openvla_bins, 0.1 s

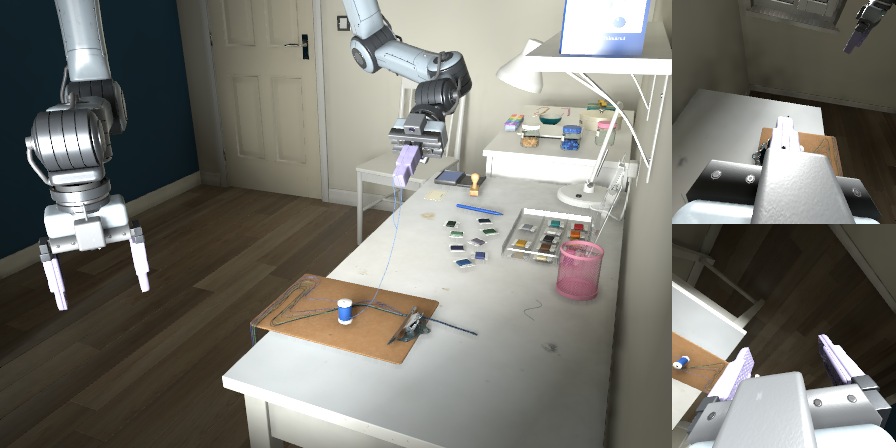R -317 88 772, 4 92 39, -91 19 -36, 94. L 114 -84 997, -39 77 -50, -88 -16 45, 0. Base. Camera 611, -4 -92 -39

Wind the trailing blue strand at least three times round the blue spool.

128 128 128 128 128 128 255 121 122 145 128 128 128 0 128 128 128
